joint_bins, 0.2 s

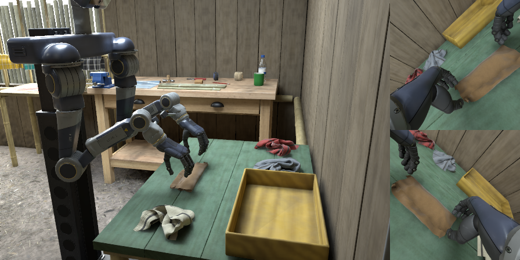R joints 29 0 -45 119 -1 -79 6, 418 -94 68, 2 6 -100, 98 19 3, 40, tips 15 20 124, 21 74 125, 4 75 125, -13 75 121, -27 76 109. L joints -8 -1 -5 119 1 -79 3, 420 109 68, 3 -6 -100, -98 19 -4, 40, tips 15 -20 124, 21 -74 126, 4 -74 126, -13 -75 122, -27 -77 109. Torso joints 569. Base. Camera 776 -1149 580, -26 92 -30, 97 26 -2

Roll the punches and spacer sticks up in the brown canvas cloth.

121 151 125 111 135 121 148 106 128 128 128 128 128 128 128 128 128 128 128 128 128 128 128 128 147 128 110 128 118 133 106 128 128 128 128 128 128 128 128 128 128 128 128 128 128 128 128 128 128 128
